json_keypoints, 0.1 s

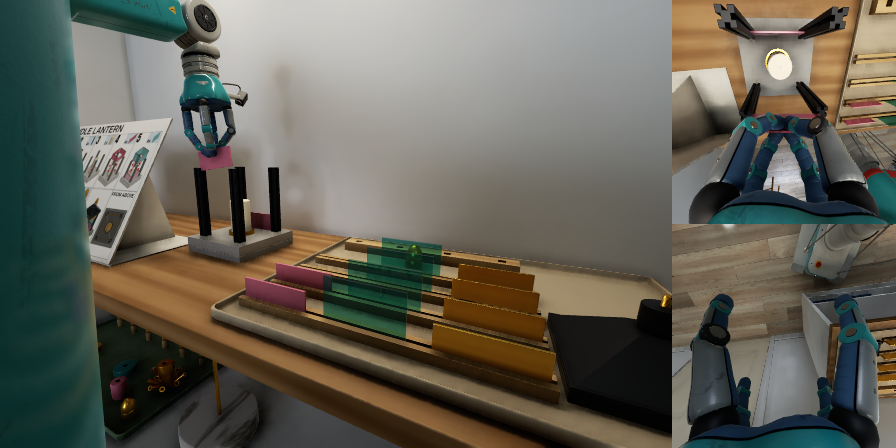R 354 -246 1051, 0 0 -100, 50 86 0, 126, tips 0 -73 123, 72 0 123, 0 72 123, -72 0 123. L 318 664 1000, 4 -10 -99, 90 -42 8, 3, tips 0 8 122, 8 0 123, 0 -8 123, -8 0 122. Base. Head 51 12. Camera 136 73 985, 61 76 -21, 78 -63 0
{"right": {"points": [353.5, -246.4, 1170.6, 316.8, -309.4, 1050.5, 390.6, -183.3, 1050.6], "thumb": [0.0, -72.6, 123.2], "index": [72.4, 0.0, 123.3], "middle": [0.0, 72.4, 123.3], "ring": [-72.4, 0.0, 123.3]}, "left": {"points": [313.3, 676.1, 1119.6, 328.0, 659.2, 1001.2, 307.5, 668.8, 999.4], "thumb": [0.0, 7.9, 122.5], "index": [7.9, 0.0, 122.5], "middle": [0.0, -8.2, 122.6], "ring": [-8.1, 0.0, 122.4]}, "base": [0.0, 0.0, 0.000], "head": [0.895, 0.213]}

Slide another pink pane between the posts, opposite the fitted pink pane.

{"left": {"points": [314.6, 670.8, 1113.8, 326.7, 659.4, 994.5, 308.7, 668.0, 993.5], "thumb": [0.0, -1.8, 117.2], "index": [-7.1, 1.0, 113.5], "middle": [0.0, 6.1, 113.8], "ring": [6.0, 1.0, 114.3]}}
